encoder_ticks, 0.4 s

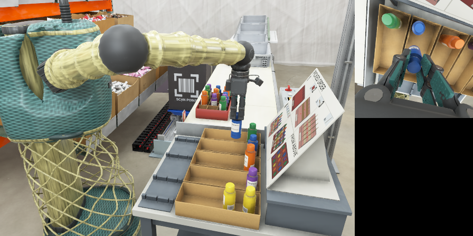R joints 118 50 61 103 -75 -79 62, 748 -282 200, 0 0 -100, -27 -96 -1, 24. Torso joints 569. Base. Camera 521 -1270 631, -1 91 -41, 100 0 -2
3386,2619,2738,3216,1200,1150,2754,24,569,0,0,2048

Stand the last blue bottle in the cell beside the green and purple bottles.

3389,2538,2776,3227,1231,1144,2844,0,569,0,0,2048
